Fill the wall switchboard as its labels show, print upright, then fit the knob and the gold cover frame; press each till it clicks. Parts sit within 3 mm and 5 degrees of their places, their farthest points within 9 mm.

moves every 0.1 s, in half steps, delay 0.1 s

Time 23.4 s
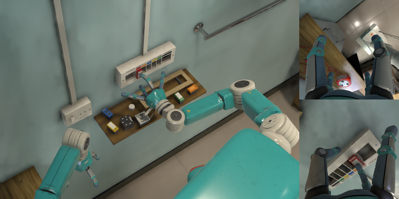C554 R509813495441498581501400499057t500465623i595500610m500535626r404500609e606809482 L458828405500600501568500574126t500573623i573500623m500427623r427500623e446770334

R507496469470500466500m500507500
R496502457462498460500m500496497
R478512446458496457500m500492496e438482497
R462520439457496454500
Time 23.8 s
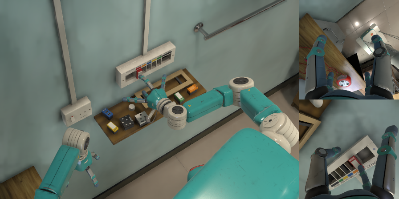C554 R508815487444532577476405522062t500465623i595500610m500541626r404500609e598805482 L458828405500600501568500574126t500573623i573500623m500427623r427500623e446770334

R447528439457494454500m500496498
R438534442457494456500
R434540449456492458500
R432544453456490458500
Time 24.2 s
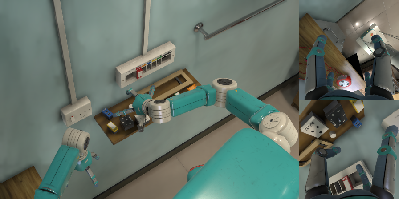C554 R498821476457567561449426545057t500465623i595500610m500535623r404500609e583804477 L458828405500600501568500574126t500573623i573500623m500427623r427500623e446770334

R438548461455490460500
R446548470455490462500
R460546480455490462500
R474540490456490464500
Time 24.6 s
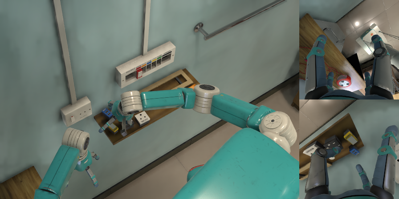C554 R484834466481595526426469560057t500465623i595500610m500535623r404500609e562798464 L458828405500600501568500574126t500573623i573500623m500427623r427500623e446770334

R487532496462492472500
R496522501473494480500
R501512502486496490500
R502502501497500497500
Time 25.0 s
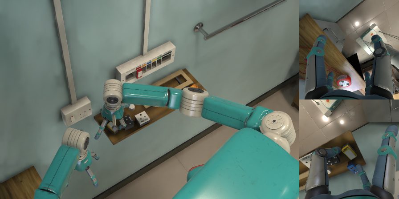C554 R481841464500600500419500559057t500465623i595500610m500535623r404500609e553792457 L458828405500600501568500574126t500573623i573500623m500427623r427500623e446770334

hold
hold
hold
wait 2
R502498501
